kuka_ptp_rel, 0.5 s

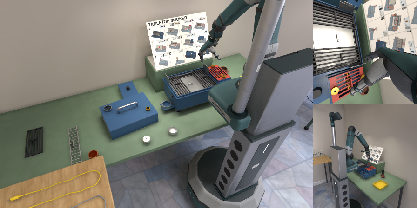R joints -2 2 137 22 -36, 413 2 252, -20 -36 -91, 79 49 -37, 96, tips 15 -12 123, 23 103 125, 6 106 125. Torso joints 650. Base. Camera -521 730 960, 68 -26 -69, -38 -92 -3

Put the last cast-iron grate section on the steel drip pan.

PTP_REL {A1 0.00, A2 0.24, A3 -0.39, A4 0.31, A5 -0.43}
SET_base({forward -98.8, left -10.1, turn_left 12.11})
